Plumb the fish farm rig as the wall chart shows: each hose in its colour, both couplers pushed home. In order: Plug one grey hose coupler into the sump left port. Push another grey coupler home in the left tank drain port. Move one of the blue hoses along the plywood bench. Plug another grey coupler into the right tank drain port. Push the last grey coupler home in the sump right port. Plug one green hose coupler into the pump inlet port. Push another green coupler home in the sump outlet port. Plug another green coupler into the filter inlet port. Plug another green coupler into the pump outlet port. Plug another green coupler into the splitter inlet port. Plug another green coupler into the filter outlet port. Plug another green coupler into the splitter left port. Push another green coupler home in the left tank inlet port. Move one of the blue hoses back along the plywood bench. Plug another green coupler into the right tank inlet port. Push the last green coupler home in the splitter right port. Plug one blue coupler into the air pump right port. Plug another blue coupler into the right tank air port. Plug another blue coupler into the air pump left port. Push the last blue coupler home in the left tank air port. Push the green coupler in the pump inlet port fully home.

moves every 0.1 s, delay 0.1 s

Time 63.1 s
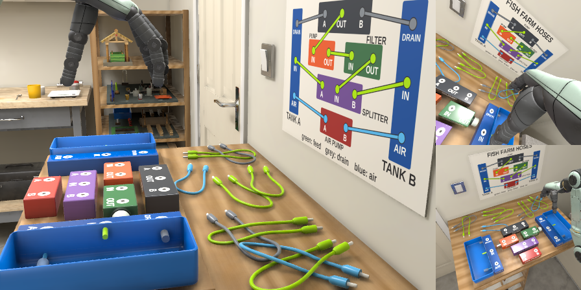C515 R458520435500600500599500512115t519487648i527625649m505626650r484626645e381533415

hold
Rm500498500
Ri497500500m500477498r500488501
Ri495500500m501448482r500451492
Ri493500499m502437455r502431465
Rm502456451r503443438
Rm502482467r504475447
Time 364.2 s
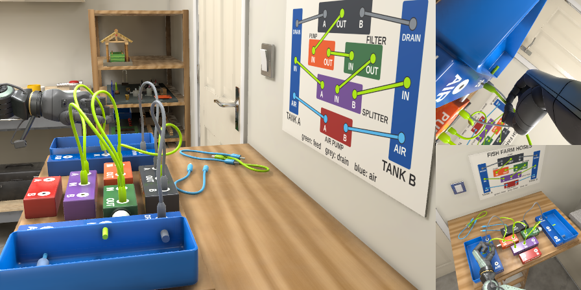C515 R432555527585504447553510584000t522547629i525564632m508554576r486551568e340567454

R500492500
R500495500
R500498500
hold
hold
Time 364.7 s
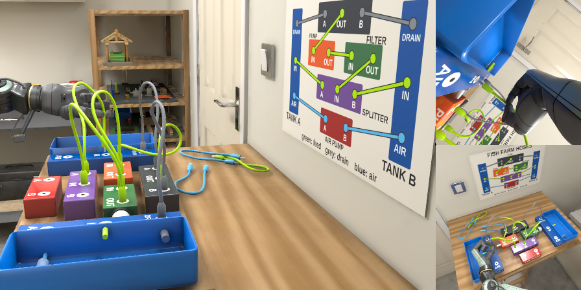C515 R432553527585504447553510584000t522547629i525564632m508554576r486551568e340566454

R502500500500499503500
R503499500500499506500
R505498499500499508500
R506498500500499510500
R507497500500499510500
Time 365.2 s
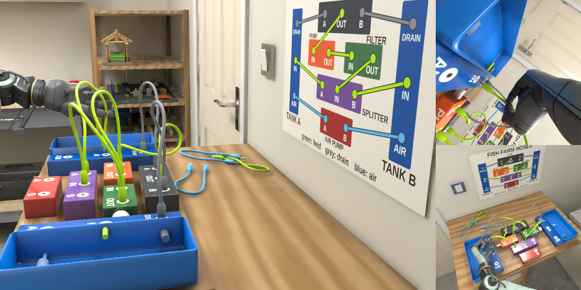C515 R434553527584514448550516585000t522547629i525564632m508554576r486551568e342566456

R506497500500499510500
R505499500500500508500
R503499500501500506500
R502499500
hold
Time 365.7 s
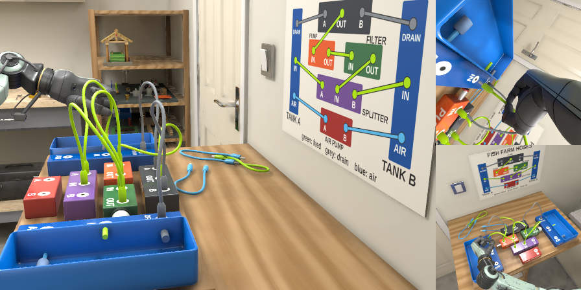C515 R437552527582525449547522586000t522547629i525564632m508554576r486551568e345564460

hold
hold
R499501499500500498500
R498501499499500496500
R497501500499500496500
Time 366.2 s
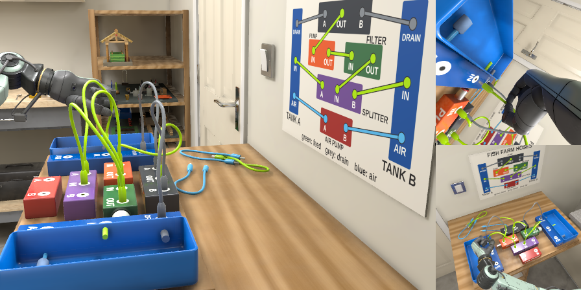C515 R436553527583522449547521586000t522547629i525564632m508554576r486551568e344564459

R497501501500501496500
R497502500500501496500
R497502500500500495500
R498501500500500495500
R498501500500500496500
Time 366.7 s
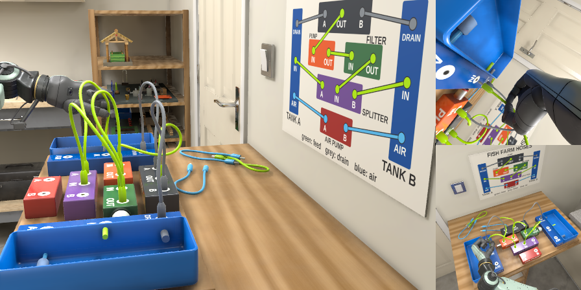C515 R435553527584515448550517585000t522547629i525564632m508554576r486551568e342565457

R498502500499500496500
R497502500499501496500
R497501500500501496500
R498501500500500496500
R498503499500500497500
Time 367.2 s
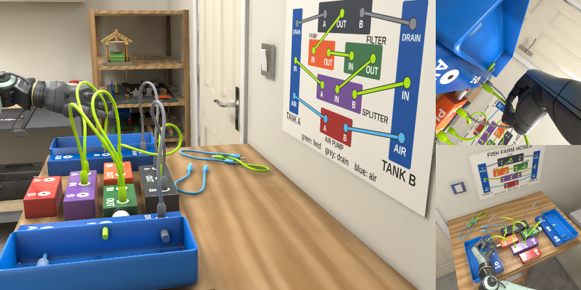C515 R434554527585508447552513585000t522547629i525564632m508554576r486551568e341566455

R499505500500500498500
R500507500
R500509500
hold
hold
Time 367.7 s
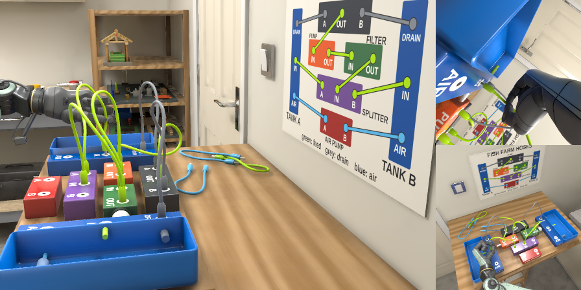C515 R433557527585507447552512585000t522547629i525564632m508554576r486551568e340567454

hold
hold
hold
Rt504522485i505478484m500500501
Rt502511492i502490491m500498504r500498505
Rt501497498i500505497m500497508r500499506
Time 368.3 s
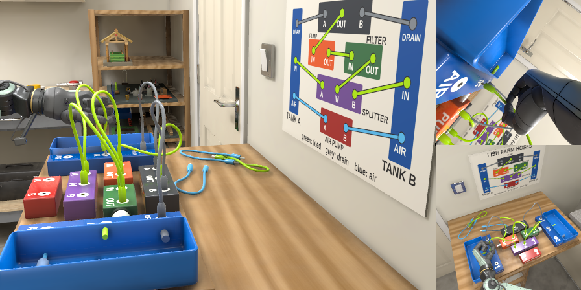C515 R433557527585507447552512585000t522547629i525564632m508554576r486551568e340567454

Rt500492500i499510499m500500511r500497509
Rt500491501i499511501m500501509r500498508
Rt500493501m500502504
Rt500498500i500502500m500500502
Ri500499500
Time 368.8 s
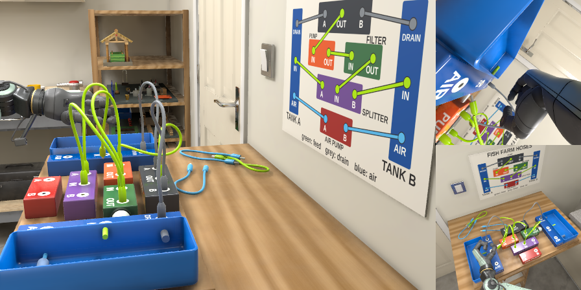C515 R433557527585507447552512585008t522537629i524576631m508553589r487548580e340567454

R500500499501500500500t500501500
R500502499502501501500
R500505500503501502500
R499506500504500502500
R499506499505500502500
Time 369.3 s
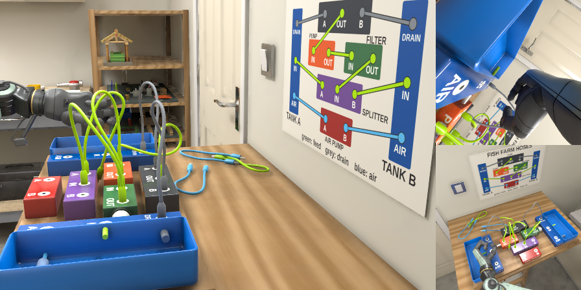C515 R433559527584510447552510585006t522538629i524574631m508552589r487548580e340567454

R499506499505501502500
R499506499505501502500
R499506500504500502500
R499506500504500502500
R499506499505501502500
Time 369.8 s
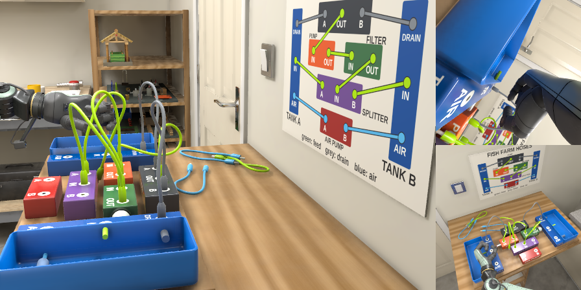C515 R433562526583518448553505585006t522538629i524574631m508552589r487548580e340567453

R500506499505501502500
R500506499504500502500
R499505500
R499502500501500500500
hold
